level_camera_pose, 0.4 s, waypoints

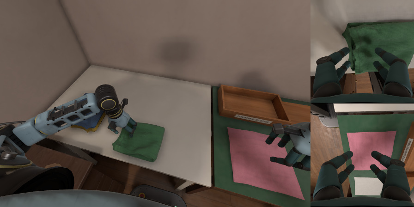R 388 403 128, 0 100 0, 27 0 96, 40, tips 19 -28 131, 19 28 131, -19 28 131, -19 -28 131. L -139 532 266, 9 100 -3, 96 -10 -27, 56, tips 19 36 131, 19 -36 131, -19 -37 131, -19 37 131. Base. Head 14 52. Camera 594, 0 78 62, 100 0 0
R597601282500600500527500596040t500500500i500500500m500500500r500500500 L465633316509600497596490473056t500500500i500500500m500500500r500500500 B500500500 E500500

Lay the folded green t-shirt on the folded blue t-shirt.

Ri500500501 L468630316507600498596492473011t500477495i500532492m500532492r500468492
